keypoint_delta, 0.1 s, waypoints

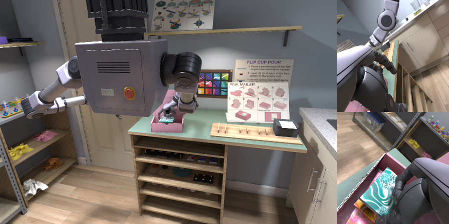R -20 556 1323, 0 100 -1, -100 0 7, 50, tips 18 6 125, 20 32 78, 5 110 125, -11 40 66, -27 38 59. L -266 435 1116, 34 94 -3, -94 34 8, 40, tips 15 -9 124, 24 -84 126, 5 -44 74, -11 -40 66, -27 -37 60. Base. Camera 1448, -1 36 93, 100 4 0

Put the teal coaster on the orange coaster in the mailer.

R500511501485500501514500499t500514500i500500501m500485502r500500499l500500500 L500500500496502500505499499t500500500i500500500m500500500r500500500l500500500 B500500500
